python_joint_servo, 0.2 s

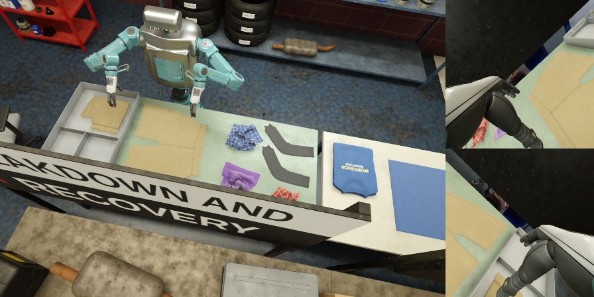R joints 87 38 -48 110 58 -108 53, 521 -193 330, 0 0 -100, 100 0 0, 96, tips 15 -12 123, 21 106 124, 4 106 125. L joints 83 51 -41 115 65 -106 47, 497 269 338, 0 0 -100, -100 0 0, 96, tips 15 12 123, 21 -106 124, 4 -106 125. Torso joints 306. Base. Camera 1385 531 1585, -46 -4 -89, -18 98 5
right.servo_j([1.520, 0.664, -0.838, 1.918, 1.017, -1.885, 0.928])
right.gripper.move(0.096)
right.move_thumb(0.015, -0.012, 0.123)
right.move_index(0.021, 0.106, 0.124)
right.move_middle(0.004, 0.106, 0.125)
left.servo_j([1.453, 0.895, -0.712, 2.002, 1.132, -1.847, 0.814])
left.gripper.move(0.096)
left.move_thumb(0.015, 0.012, 0.123)
left.move_index(0.021, -0.106, 0.124)
left.move_middle(0.004, -0.106, 0.125)
torso.move(0.306)
base.move(0.000, 0.000, 0.000)

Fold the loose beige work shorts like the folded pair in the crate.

right.servo_j([1.522, 0.653, -0.846, 1.900, 1.010, -1.880, 0.922])
left.servo_j([1.448, 0.895, -0.715, 1.986, 1.128, -1.836, 0.802])
base.move(0.013, 0.005, 0.021)
